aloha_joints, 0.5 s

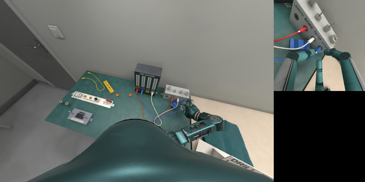R joints 75 27 79 54 -115 11, 382 -412 897, 79 -21 -58, -5 -96 29, 31, tips 0 -24 153, 21 12 153, -21 12 152. Torso joints 670. Base. Camera 100 -5 1552, 55 -4 -83, -7 -100 0
[1.305, 0.466, 1.375, 0.936, -2.013, 0.193, 0.21, 0.000, -0.024, 0.153, 0.021, 0.012, 0.153, -0.021, 0.012, 0.152, 0.670, 0.000, 0.000, 0.000]

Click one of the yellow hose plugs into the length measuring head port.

[1.215, 0.334, 1.613, 0.981, -1.992, 0.437, 0.13, 0.000, -0.017, 0.153, 0.016, 0.009, 0.153, -0.017, 0.010, 0.152, 0.670, 0.000, 0.000, 0.000]
